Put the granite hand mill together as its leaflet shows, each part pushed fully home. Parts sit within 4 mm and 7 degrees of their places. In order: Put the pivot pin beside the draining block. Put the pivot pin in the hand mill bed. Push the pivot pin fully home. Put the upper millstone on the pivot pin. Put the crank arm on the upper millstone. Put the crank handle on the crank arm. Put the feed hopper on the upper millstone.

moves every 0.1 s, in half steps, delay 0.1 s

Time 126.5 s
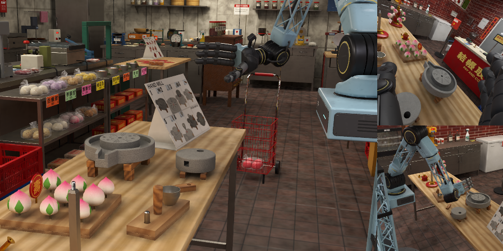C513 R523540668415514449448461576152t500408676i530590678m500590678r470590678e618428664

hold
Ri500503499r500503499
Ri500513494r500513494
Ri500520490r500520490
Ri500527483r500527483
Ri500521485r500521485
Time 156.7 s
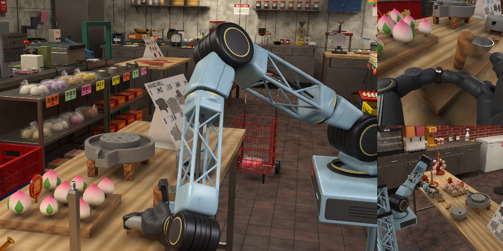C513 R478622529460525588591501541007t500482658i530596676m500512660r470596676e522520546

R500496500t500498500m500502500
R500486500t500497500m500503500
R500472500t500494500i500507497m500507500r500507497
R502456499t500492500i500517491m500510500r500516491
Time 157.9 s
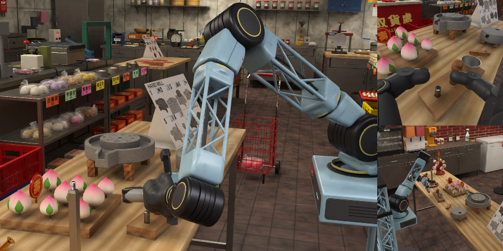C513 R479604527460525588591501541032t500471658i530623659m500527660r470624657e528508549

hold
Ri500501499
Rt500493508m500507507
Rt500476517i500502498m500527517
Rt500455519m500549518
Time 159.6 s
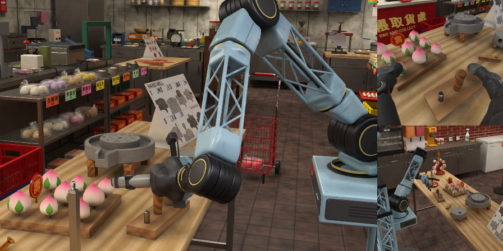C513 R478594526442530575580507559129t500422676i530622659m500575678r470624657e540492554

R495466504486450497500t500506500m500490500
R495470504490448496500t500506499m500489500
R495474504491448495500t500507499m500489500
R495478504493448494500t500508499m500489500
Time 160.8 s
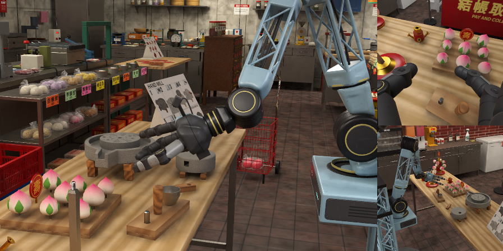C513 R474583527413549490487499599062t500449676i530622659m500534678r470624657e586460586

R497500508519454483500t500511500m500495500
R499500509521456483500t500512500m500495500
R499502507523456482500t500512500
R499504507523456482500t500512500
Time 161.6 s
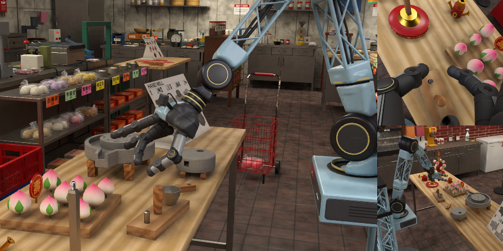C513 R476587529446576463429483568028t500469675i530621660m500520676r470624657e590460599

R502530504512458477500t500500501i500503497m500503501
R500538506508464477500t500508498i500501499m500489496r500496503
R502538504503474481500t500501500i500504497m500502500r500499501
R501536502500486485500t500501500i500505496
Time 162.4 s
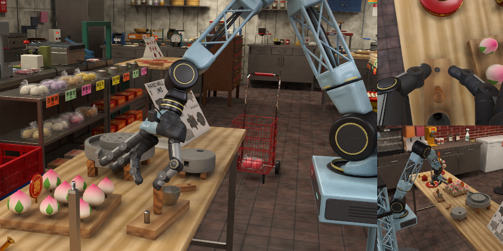C513 R477597530473586456411495544030t500472676i530621660m500525678r470625657e573468611

hold
R500510500
R499522498i500504496
R498538496499502498500
R498548496
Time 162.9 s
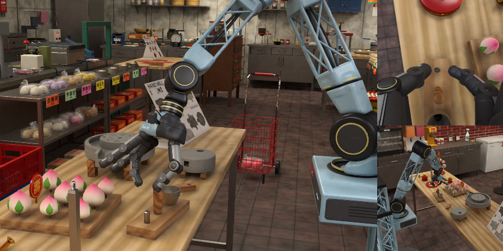C513 R477600530473585456411495544030t500472676i530622659m500525678r470625657e570469611

R499554498
R500556500
R502550499
R500544500
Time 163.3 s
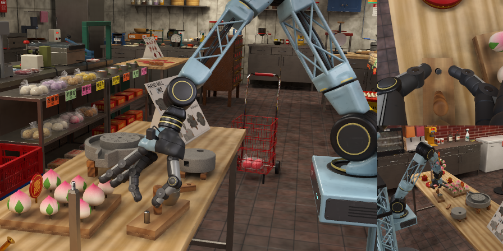C513 R476610530473586456411496545030t500472676i530622660m500525678r470625657e564473611

R502532499
R501526502
R501514502
R500506500
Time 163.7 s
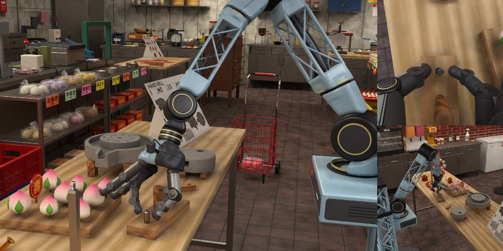C513 R477618530473586456411496545030t500472676i530622660m500525678r470624657e558476612

hold
hold
R499500503i500503497
R500498504t500504500m500496500
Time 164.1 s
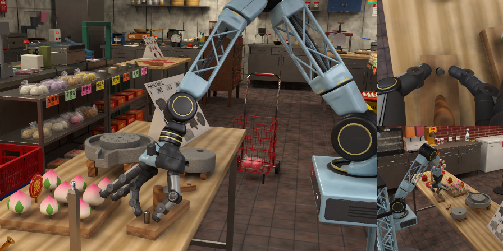C513 R477618530473586456411496545030t500472676i530622660m500525678r470624657e558476612

Rt500505500
R501498502498498501500t500505500m500496500
R500500500t500505500m500496500
R500500500500500500500t500505500m500496500
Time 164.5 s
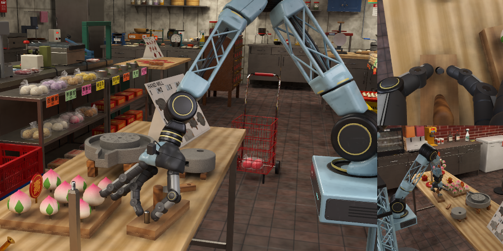C513 R477618530473585455411496545020t500477676i530621660m500521678r470624657e558477613

Rt500505500m500496500
Rt500505500m500496500
R499500503t500505500m500496500
Rt500505500m500495500
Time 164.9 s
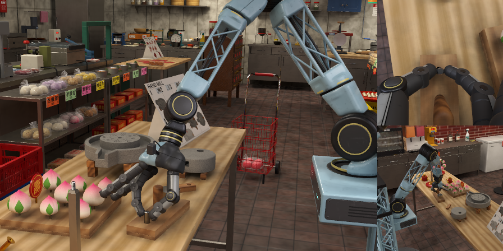C513 R477618530473585455411496545011t500482676i530621660m500517678r470624657e559477612

Rt500502499i500503497m500496499
Rt500505497i500500499m500491496r500497503
R500498500t500508496i500496503m500486493r500493506
R500484500i500494505r500491508
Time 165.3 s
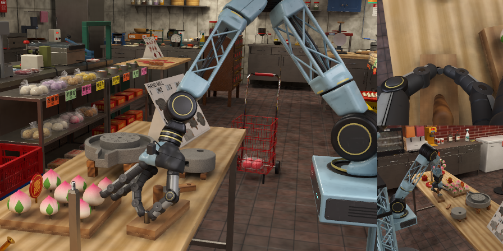C513 R476618530473585455411496545009t500483675i530616664m500515678r470622660e559477612

R500464500t500509497i500495504m500486495r500492506
R501444502i500496503r500491506
R499430507r500494504
R494412522500504500500
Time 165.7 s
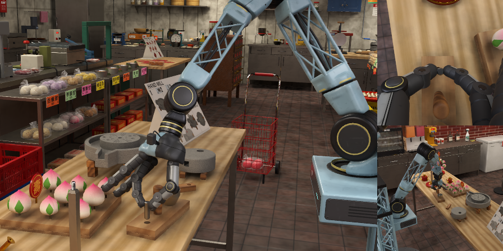C513 R476608531473585455411495545008t500483675i530611669m500515678r470606671e566472612

R489400541500508500500i500498501m500486494r500502499e583456485
R483400568500514500500e591452464
R475410591500520500500e587454448
R469428611500524500500i500496502e568466456
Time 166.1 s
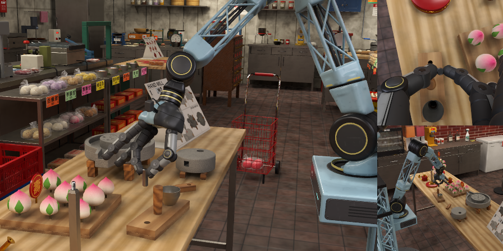C513 R473589543469585458415495553008t500483676i530608670m500515678r470607671e583463606

R466446621500526500500i500495503e547478467
R466464630500528500500i500494503e529490486
R464476630500528500500e515496494
R463486633502528499500i500496502e503500501
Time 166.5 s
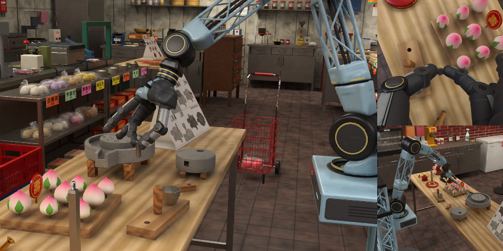C513 R466580569461585465427495568008t500483676i530602673m500515678r470607671e591460602

R465494628502528499500i500496502
R463498628503528501500
R465504632503528501500
R464510630503528501500i500497501
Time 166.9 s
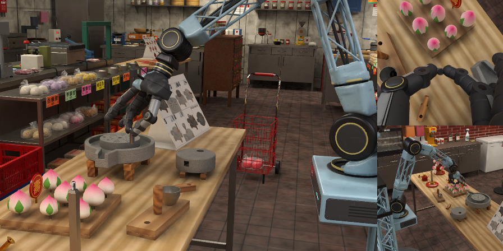C513 R458579596456585473441495581008t500483676i530598675m500515678r470607671e588461606

R465514628501528502500
R465516628501528502500
R464518630502528499500
R465522628502528499500
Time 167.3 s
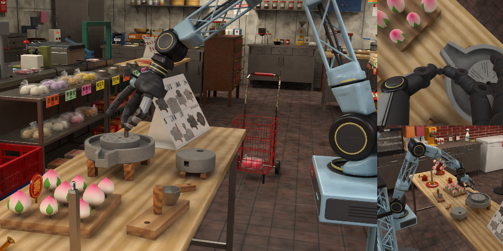C513 R451582623451586482458495591008t500483676i530595676m500515678r470607671e582465613

R465526623503528501500
R470526608503524501500
R473524590503520501500
R481520562503516501500
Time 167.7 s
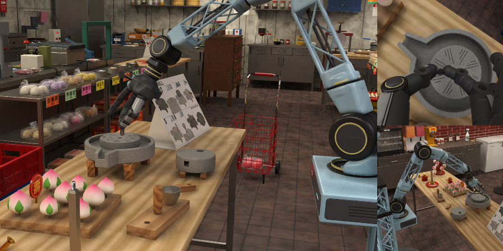C513 R444587646449586491474495596008t500483676i530596676m500515678r470607671e574470620

R489516541503510501500
R493508520
R499504507500502500500
R500500500500502500500
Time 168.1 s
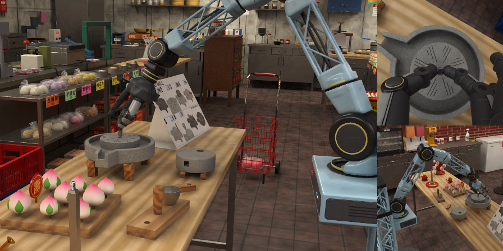C513 R442590651449586494478494597008t500483676i530596676m500515678r470607671e572472621

hold
hold
R498502501502500499500
R497502503503500497500
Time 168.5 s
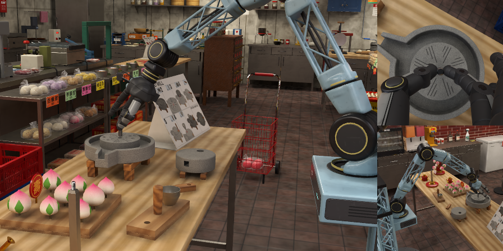C513 R442590651449586494479494598008t500483676i530596676m500515678r470607671e572471621

R497504503
R498506501
R500508500
hold
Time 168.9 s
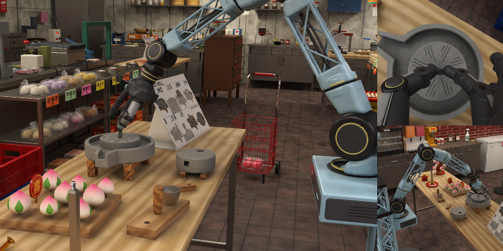C513 R442591652450586495479493597008t500483676i530596676m500515678r470607671e570472621

R500504500
R500504500
R500506500
R500506500
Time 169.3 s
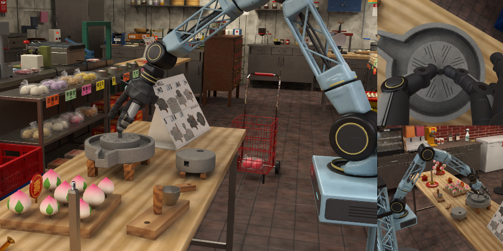C513 R442592652450586495479493597008t500483676i530596676m500515678r470607671e570473621

R502506499
R502508499
R500508500
R500508500
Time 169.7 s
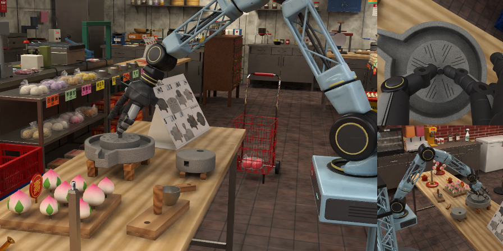C513 R442594652450586495479493597008t500483676i530596676m500515678r470607671e569473621

R500510500
R500510500
R500510500
R499510498
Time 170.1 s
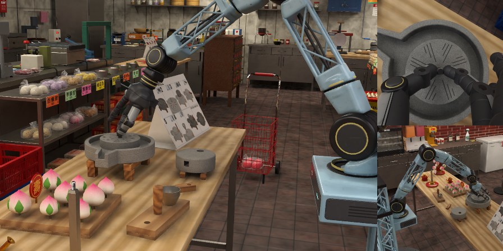C513 R442596652450586495479493597008t500483676i530596676m500515678r470607671e569474622

hold
hold
hold
Rt500508497i500499500m500488495
Rt500503499m500495498
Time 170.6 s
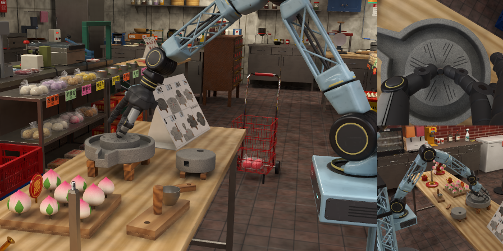C513 R442597652450586496479493597008t500483676i530595676m500515678r470607671e568474622

Rt500499500i500501500m500501500
R500498500i500501500
R500486500t500499500
R501474497t500499500m500500499
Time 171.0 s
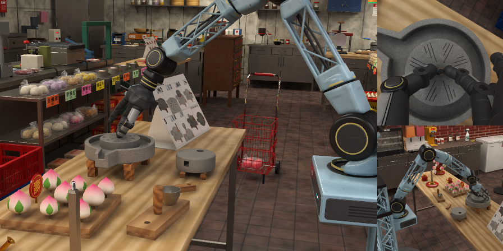C513 R442597652450586495479493597012t500482676i530596676m500517678r470607671e568474622

R505470487t500498500m500502500
R509480475t500494500i500513493m500506500r500508494
R510498472i500518489r500511492
R509514479i500522486r500509493
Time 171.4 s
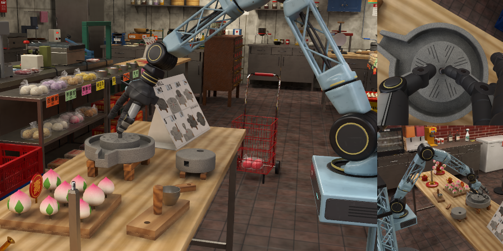C513 R443592648450586495479493597018t500479676i530602673m500520678r470610669e571471619

R504520490i500515489r500505496
R502518495t500499500i500511492r500507494
Rt500499500i500506495m500501501r500508493
hold
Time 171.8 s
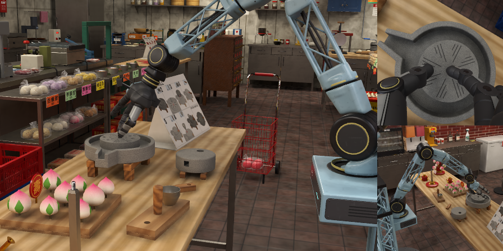C513 R444594646449586496479492597023t500476676i530623659m500522677r470619662e571471618

hold
Ri500503497m500501502
R500512500r500501499e488504492
Ri500505496e485504485
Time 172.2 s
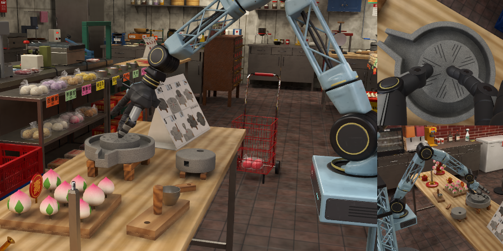C513 R444594646449586496479492597023t500475676i530621660m500522677r470624657e571471617

Re483504481
Ri500502498m500502502e484504483
Re484504483
Rm500502503e485504485
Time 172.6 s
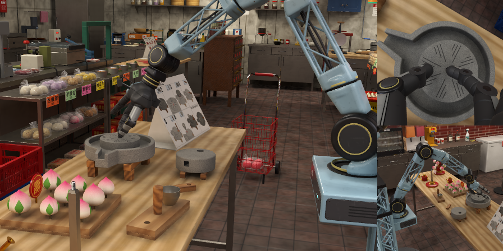C513 R444594646449586496479492597023t500475676i530625657m500522677r470625657e569471613

R502506499t500497500m500506503
R506494500497496497500t500493500m500511503
R520484502495490498500t500490500m500515502e514492503
R547478508492478501500t500489500m500518500e531486511
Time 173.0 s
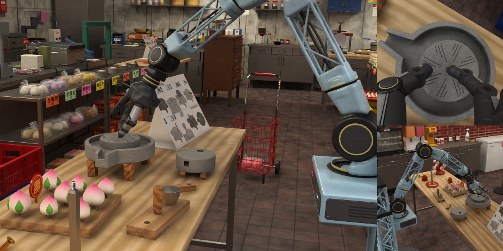C513 R445593646450586495477493597034t500471676i530624657m500528680r470625657e570470612

R571478509489466505500t500488500m500511498e540484518
R587486511485456506500t500488500m500508498e540488527
R593490511483452505500t500488500m500507499
R602496511482448503500t500488500m500509500e521500535
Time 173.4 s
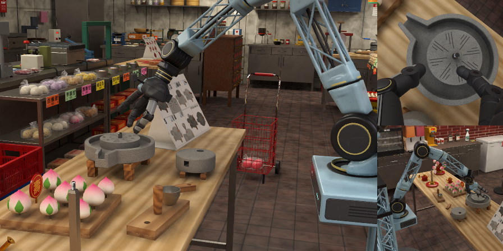C513 R457589647451585480458497591058t500460676i530624657m500542678r470625657e576468614

R608500513481446501500t500488500m500510500e505508528
R609504511480444500500t500489500m500509500e490514528
R609508512481444497500e478520529
R610512514481442497500e470524532
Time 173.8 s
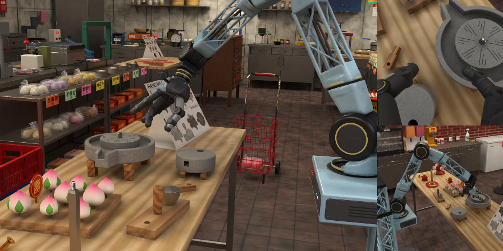C513 R481589649464579451425506566085t500445676i530624657m500554678r470625657e577469621

R606516510482444494500e465528534
R597522509484450494500e461530532
R581526507486456493500e464528528
R556530505491468493500
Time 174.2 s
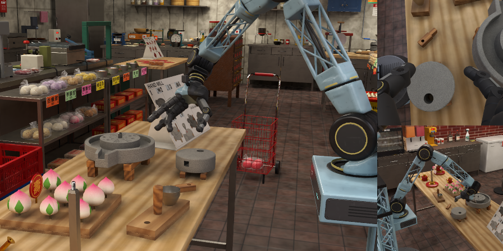C513 R502593651486574434407513534089t500443676i530624657m500555678r470625657e571474627

R534528503493482494500
R516518502497492497500
hold
hold
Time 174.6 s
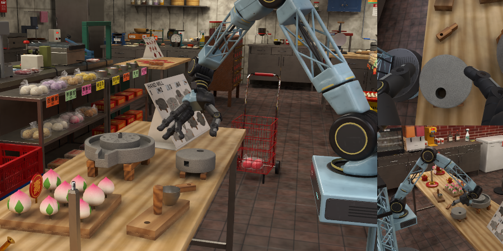C513 R508597651496571430404517522089t500442676i530624657m500555678r470625657e569476630

hold
Rt500498500m500502500r500499501
Rt500491502i500493506m500509501r500493506
Rt500479503i500481514m500515502r500481514
Rt500470500i500474517m500527501r500473518
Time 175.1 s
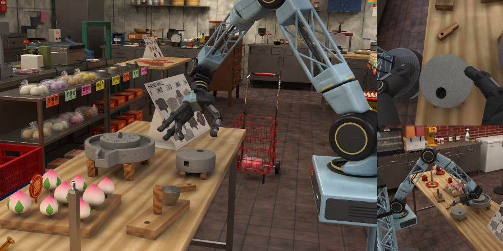C513 R508597651496571430404517522100t500437677i530621660m500561679r470621660e569476630

Rt500475498i500475514m500526499r500474515
Ri500483509m500517498
Rt500493498i500491504m500507498
Rt500496499r500497501
